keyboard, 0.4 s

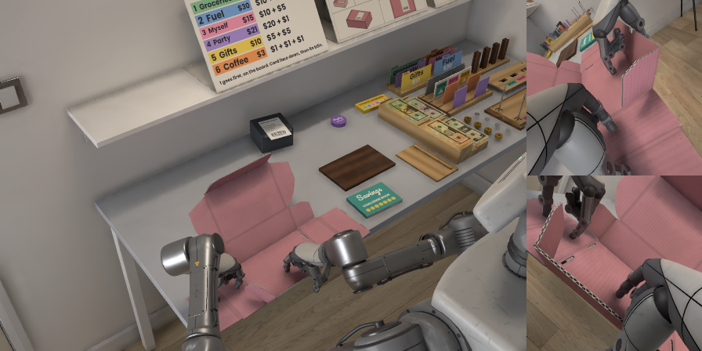R 68 1185 1008, -6 100 5, -72 -8 69, 53, tips 11 5 134, 16 102 135, 7 47 80, -11 44 71. L -127 1179 966, 0 100 1, -74 1 -67, 30, tips 13 -18 134, 16 -82 135, 7 -47 80, -11 -44 71. Base. Camera 1198, -2 63 77, 100 3 0

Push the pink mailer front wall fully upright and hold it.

R> a13 r7 w17 k1 q1 l1 x11 index 1 -2 -1 L> x1 thumb 0 -1 0
